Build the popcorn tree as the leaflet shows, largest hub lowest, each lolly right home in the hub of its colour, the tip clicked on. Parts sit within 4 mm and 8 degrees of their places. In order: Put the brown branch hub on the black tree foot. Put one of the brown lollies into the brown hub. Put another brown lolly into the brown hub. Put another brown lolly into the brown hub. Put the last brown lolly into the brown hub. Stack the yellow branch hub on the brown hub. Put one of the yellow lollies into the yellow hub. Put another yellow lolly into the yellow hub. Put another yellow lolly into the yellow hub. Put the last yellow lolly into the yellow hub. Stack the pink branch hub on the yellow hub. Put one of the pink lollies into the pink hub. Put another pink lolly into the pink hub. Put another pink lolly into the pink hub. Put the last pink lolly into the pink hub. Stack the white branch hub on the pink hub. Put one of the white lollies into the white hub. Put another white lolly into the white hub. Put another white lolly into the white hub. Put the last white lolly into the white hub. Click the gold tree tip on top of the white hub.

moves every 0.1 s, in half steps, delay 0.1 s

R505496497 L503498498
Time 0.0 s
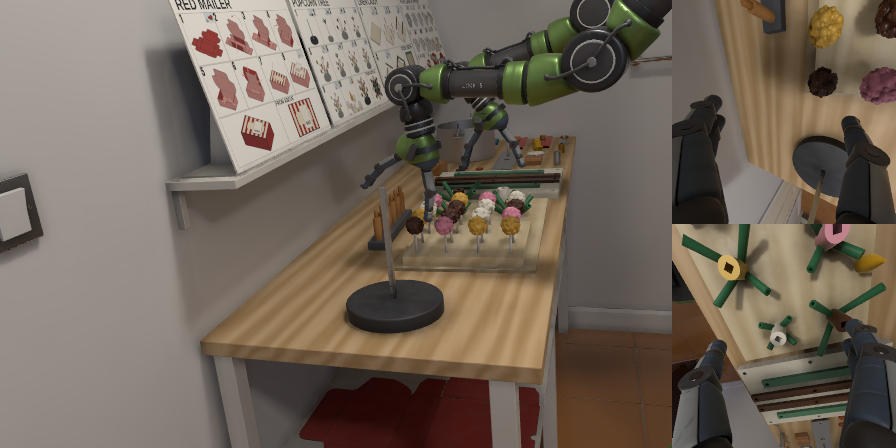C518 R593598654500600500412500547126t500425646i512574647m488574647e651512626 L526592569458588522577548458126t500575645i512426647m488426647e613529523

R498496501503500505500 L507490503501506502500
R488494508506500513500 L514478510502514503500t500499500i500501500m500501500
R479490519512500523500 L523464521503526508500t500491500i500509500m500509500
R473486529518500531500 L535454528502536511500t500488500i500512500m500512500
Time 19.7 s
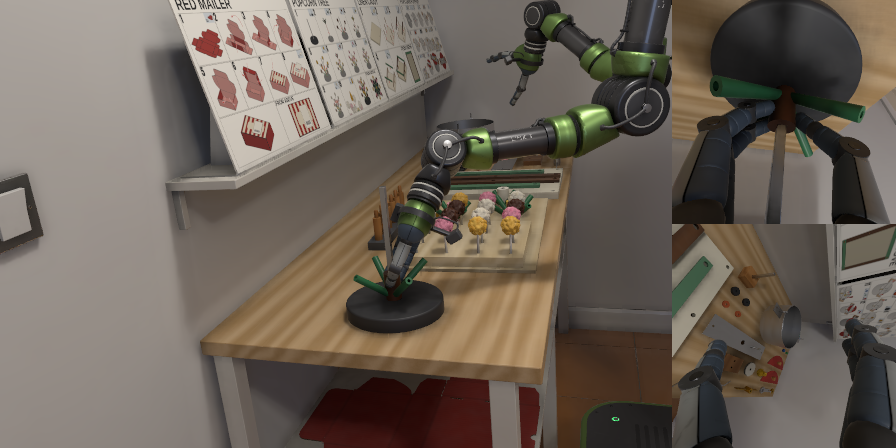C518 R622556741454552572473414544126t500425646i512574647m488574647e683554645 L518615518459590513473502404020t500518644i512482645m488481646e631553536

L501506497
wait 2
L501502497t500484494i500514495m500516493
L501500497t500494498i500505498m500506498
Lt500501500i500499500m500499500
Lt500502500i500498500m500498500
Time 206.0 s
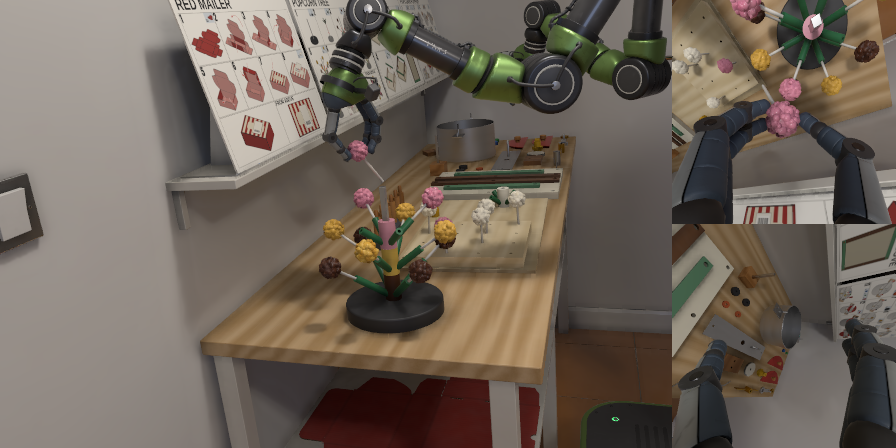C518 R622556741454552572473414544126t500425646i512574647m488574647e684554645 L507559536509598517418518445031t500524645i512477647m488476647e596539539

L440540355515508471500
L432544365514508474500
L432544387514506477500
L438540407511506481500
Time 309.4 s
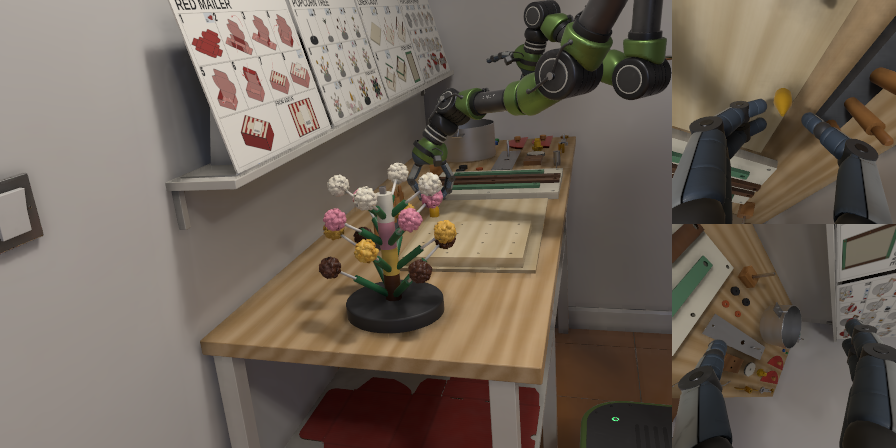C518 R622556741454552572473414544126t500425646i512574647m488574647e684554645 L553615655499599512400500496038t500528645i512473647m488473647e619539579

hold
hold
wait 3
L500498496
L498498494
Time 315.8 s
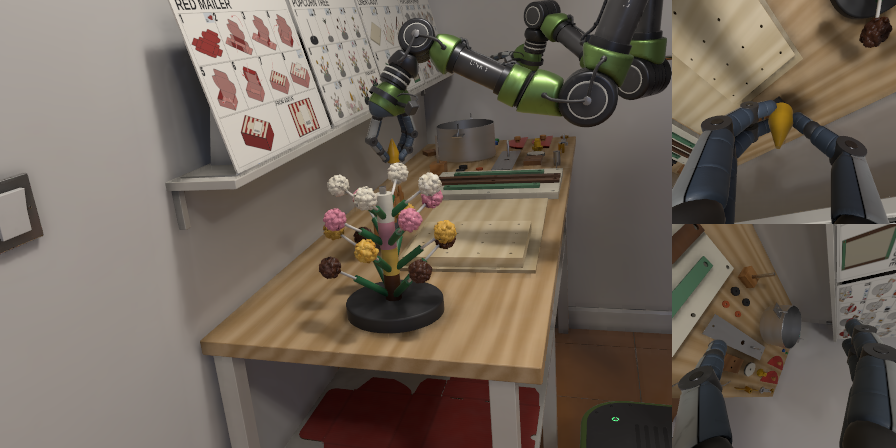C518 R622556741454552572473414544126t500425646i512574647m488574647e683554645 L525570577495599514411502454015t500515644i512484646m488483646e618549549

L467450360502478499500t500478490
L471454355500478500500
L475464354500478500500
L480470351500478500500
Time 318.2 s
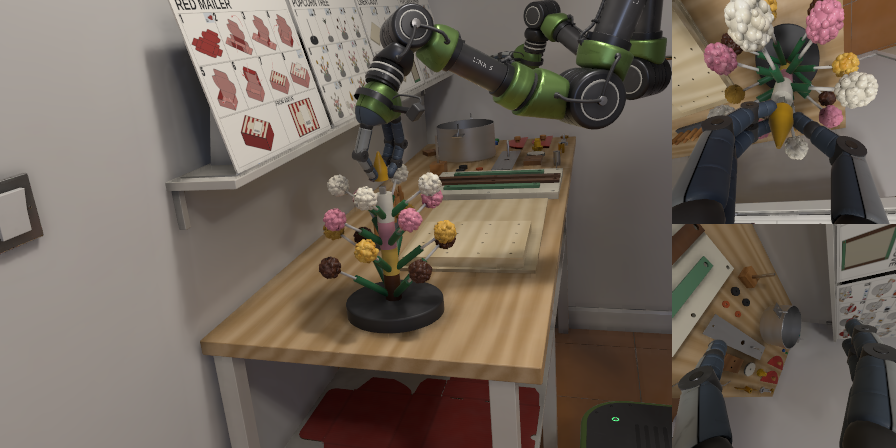C518 R622556741454552572473414544126t500425646i512574647m488574647e683554645 L517565517491599514430504428015t500516644i512484646m488483646e611547533

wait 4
L503504501496500498500
L503510501493500497500
L504512502
L503512501
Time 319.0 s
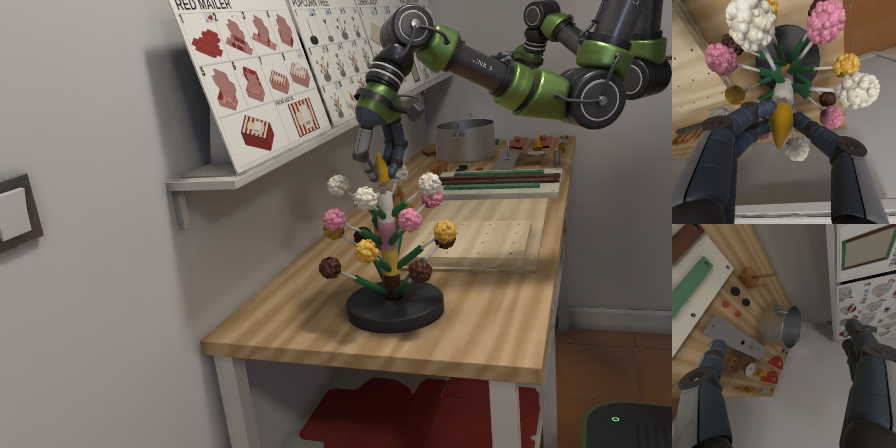C518 R622556741454552572473414544126t500425646i512574647m488574647e683554645 L517566517492599513430504428015t500516644i512484646m488483646e611547533

L503510501
L503510501
L503510501
L503510501
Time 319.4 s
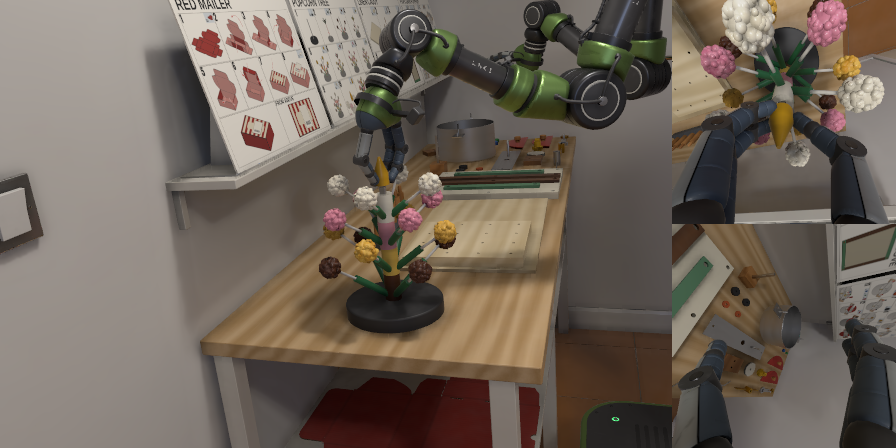C518 R622556741454552572473414544126t500425646i512574647m488574647e683554645 L517567518493599511430503428015t500516644i512484646m488483646e611547533

L502508499
L502508499
hold
hold
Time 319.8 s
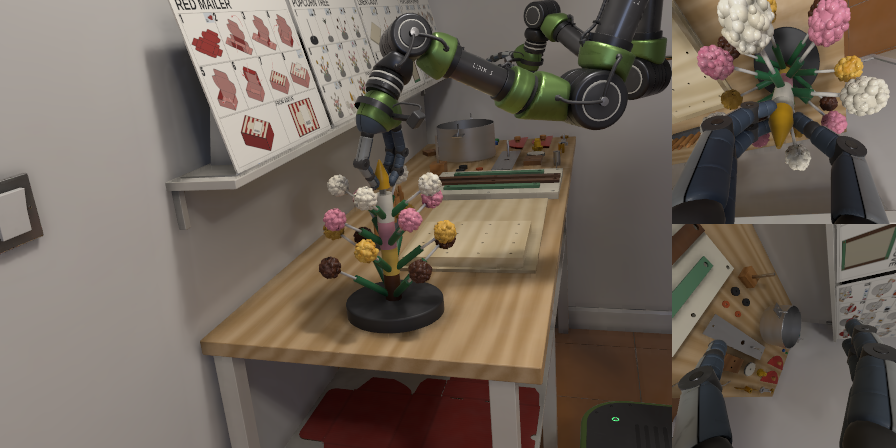C518 R622556741454552572473414544126t500425646i512574647m488574647e683554645 L517569518493599511430503428015t500516644i512484646m488483646e612547533

hold
L502508499
L502512499
L503516501t500479491m500522490
L503520501
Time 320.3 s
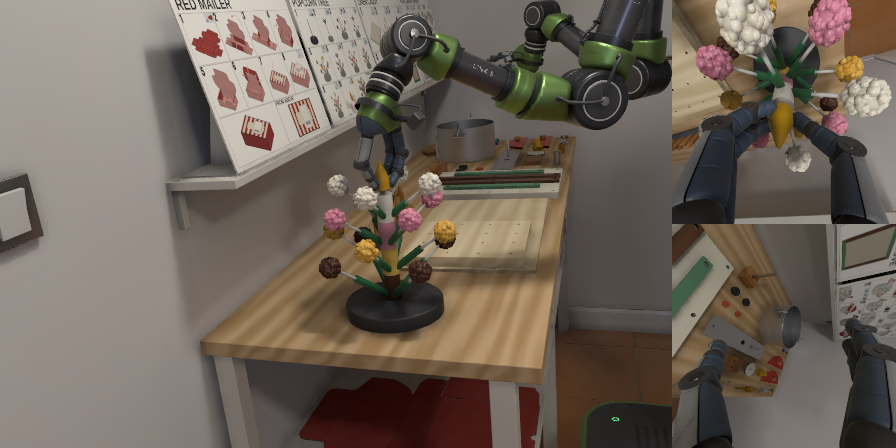C518 R622556741454552572473414544126t500425646i512574647m488574647e683554645 L517569518493599511430503428015t500516644i512484646m488483646e612547533

L502520499
L502524499
L502526499
L502526499
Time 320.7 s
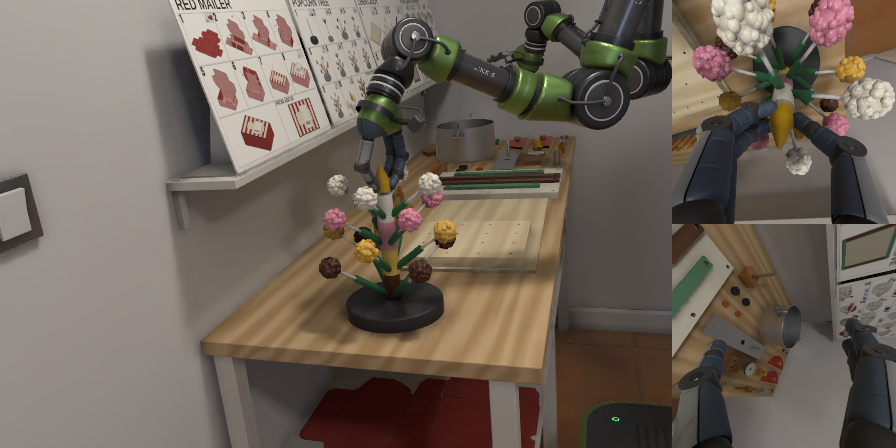C518 R623556741454552572473414544126t500425646i512574647m488574647e683554645 L517570518492599511430502428015t500516644i512484646m488484645e613547533

L502520499
hold
Lt500476488i500519492m500519492
hold
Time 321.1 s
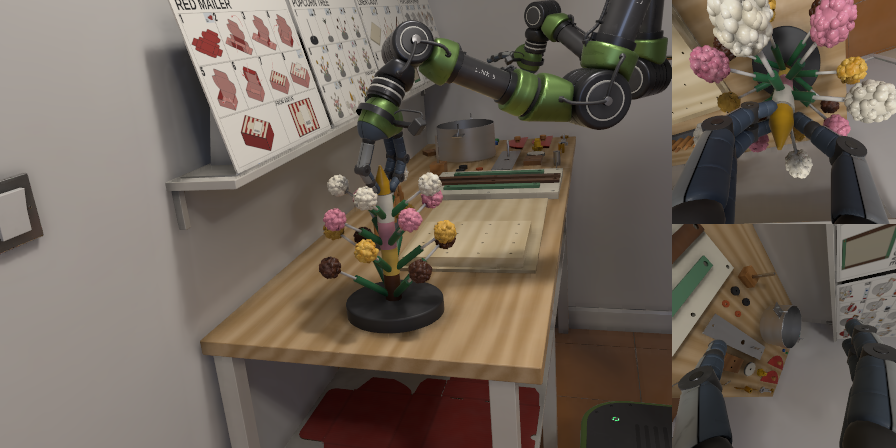C518 R623556741454552572473414544126t500425646i512574647m488574647e683554645 L517572518492599511430502428015t500516644i512484645m488484645e613547533

hold
L502510499
L504502500
L503498501
L503494501
hold
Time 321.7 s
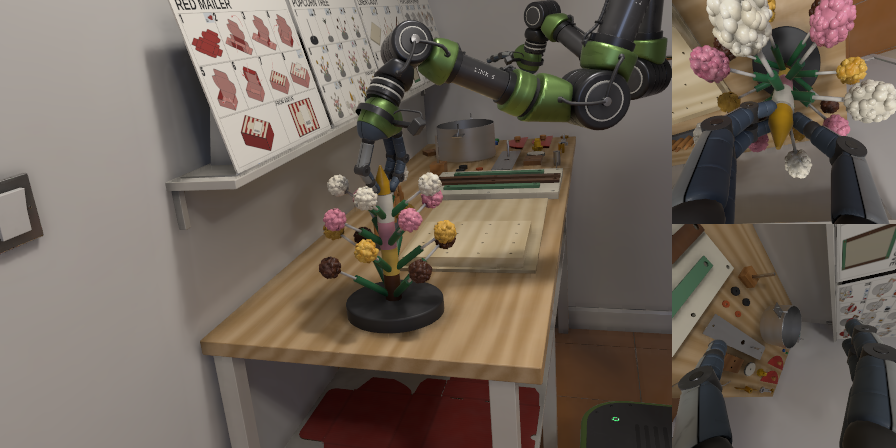C518 R622556741454552572473414544126t500425646i512574647m488574647e683554645 L517571518493599511430503428015t500515644i512484646m488483645e613548533

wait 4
Lt500488495i500511496m500511496
L503498501t500501500i500501500m500501500
Lt500501500i500499500m500499500
Lt500502500i500497500m500497500
L502500499t500503500i500496500m500496500
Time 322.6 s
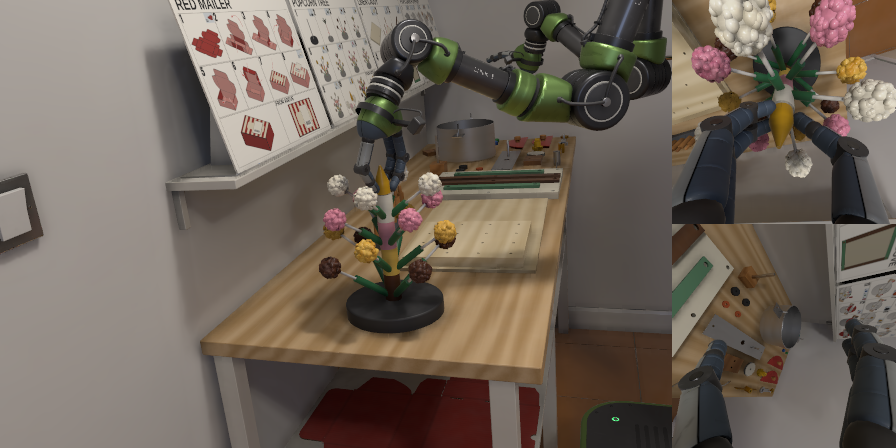C518 R622555741454552572473414544126t500425646i512574647m488574647e683554645 L517571518493599511430503428019t500518644i512483646m488482646e613548533

Lt500507500i500492500m500492500
Lt500508501i500492500
hold
Lt500504501
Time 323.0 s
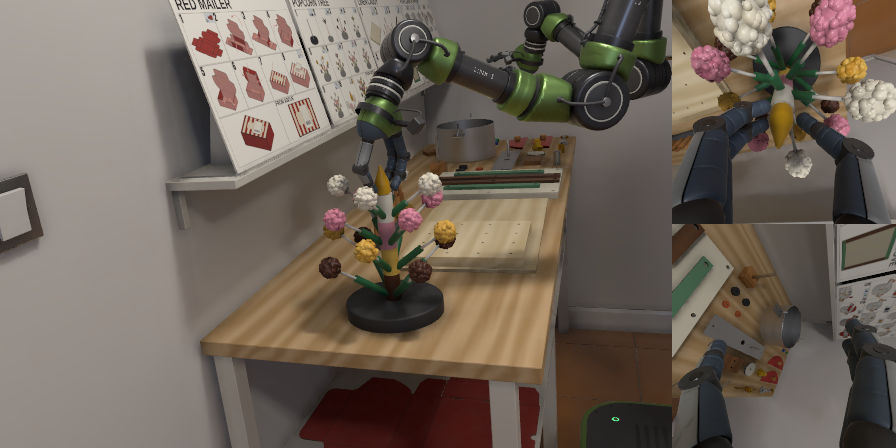C518 R622556741454552572473414544126t500425646i512574647m488574647e684554645 L517571518493599511430503428031t500524644i512476646m488475646e613547533

Li500499500
L503496501
L503476501
L504450500t500505500i500496500m500495500
L508420497t500514500i500487500m500487500
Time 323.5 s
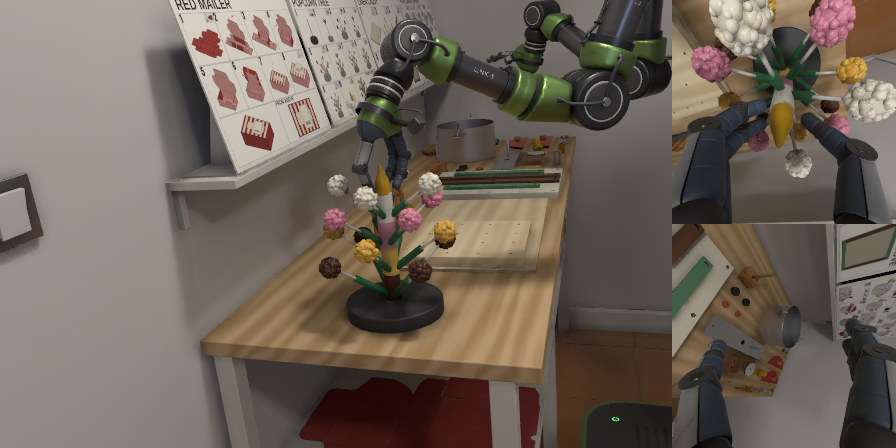C518 R622556741454552572473414544126t500425646i512574647m488574647e683554645 L517571518493599511430503428037t500527645i512473646m488473646e613547533

L517400494t500516500i500485500m500485500
L544400483
L577410472m500494500
L605428461
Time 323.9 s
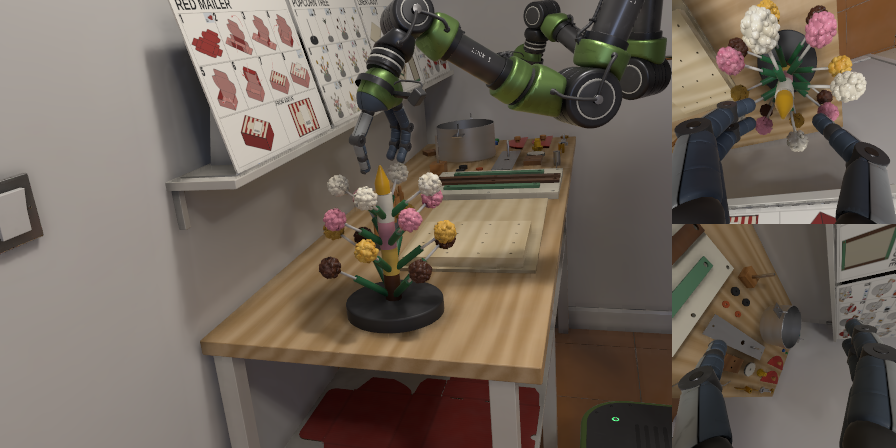C518 R622556741454552572473414544126t500425646i512574647m488574647e683554645 L519558517492599511430502428066t500542645i512460646m488460646e609546533

L621442455
L619454456
L608464461
L588472470
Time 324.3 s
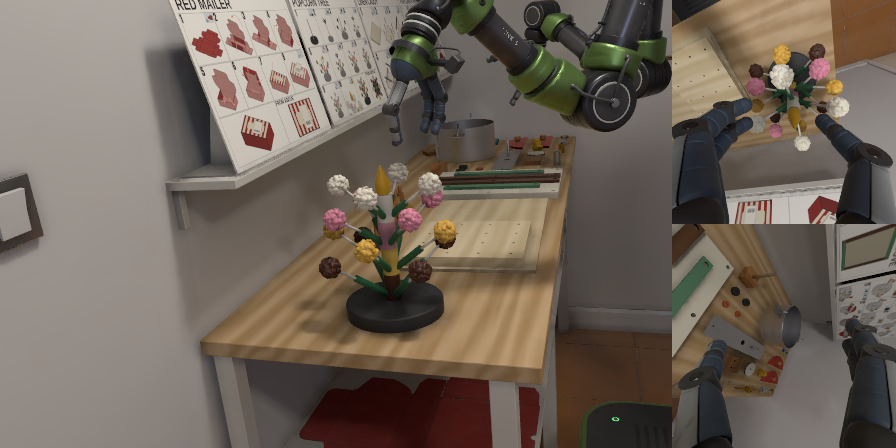C518 R622555741454552572473414544126t500425646i512574647m488574647e684554645 L535548511492599511430502428070t500544645i512458646m488458646e615548531

L566478477
L542486485
hold
hold
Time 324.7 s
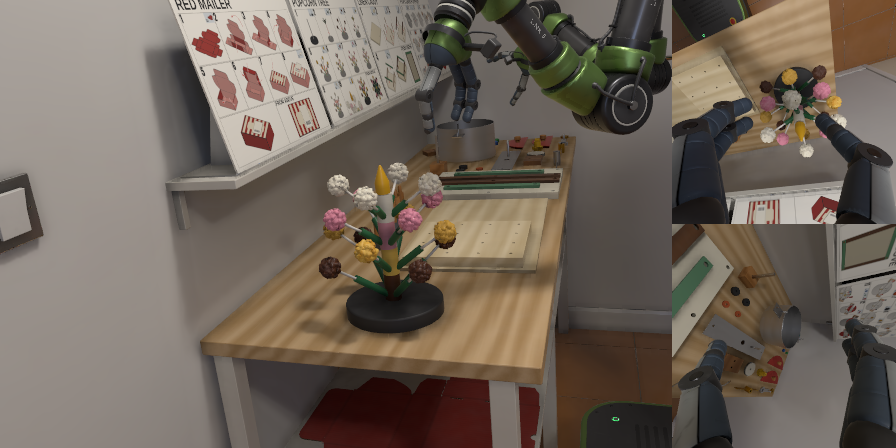C518 R622556741454552572473414544126t500425646i512574647m488574647e683554645 L546544507492599511430503428070t500544645i512458646m488458646e621550530

hold
hold
hold
hold
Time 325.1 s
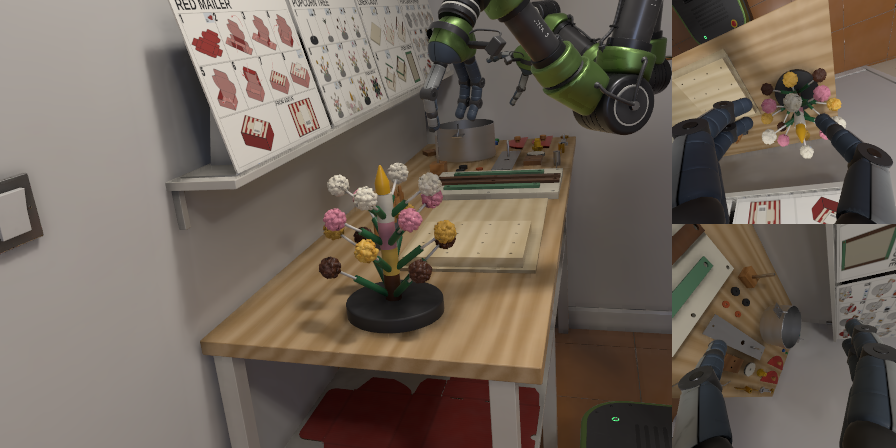C518 R622556741454552572473414544126t500425646i512574647m488574647e683554645 L547544506493599511430503428070t500544645i512458646m488458646e621550530

L503500501
hold
hold
hold
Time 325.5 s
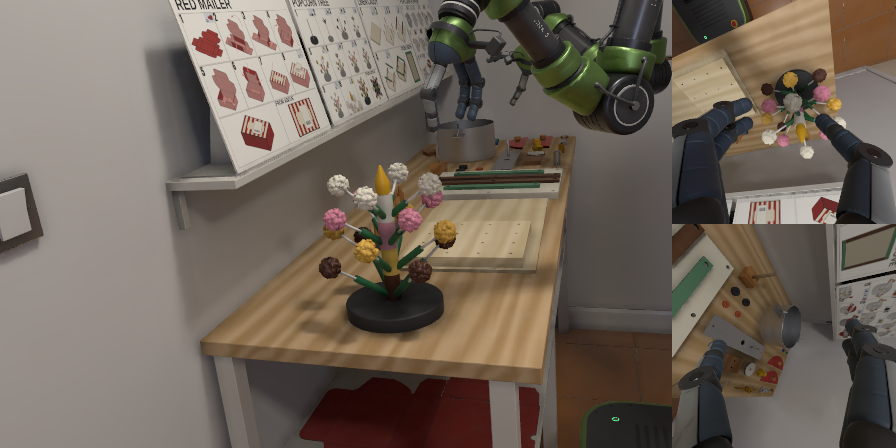C518 R622556741454552572473414544126t500425646i512574647m488574647e683554645 L547544506493599511430503428070t500544645i512458646m488458646e621550530

hold
hold
hold
hold
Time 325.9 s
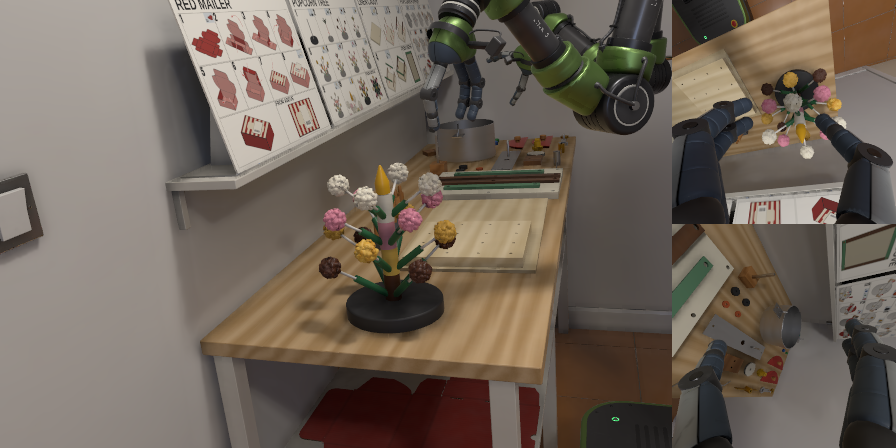C518 R622556741454552572473414544126t500425646i512574647m488574647e683554645 L547544506493599511430503428070t500544645i512458646m488458646e621550530

done
